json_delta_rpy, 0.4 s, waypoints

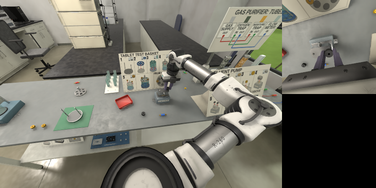R 742 -168 118, 0 0 -100, 19 -98 0, 25. Base. Camera 250 3 558, 70 2 -72, 3 -100 0

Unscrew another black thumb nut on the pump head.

{"arm": {"position": {"x": -0.1, "y": -1.0, "z": -1.0}, "rotation": {"roll": -0.3, "pitch": -0.4, "yaw": 55.4}, "grip": 0.00}, "base": {"forward": 0.0, "left": -0.1, "turn_left": 0.0}}
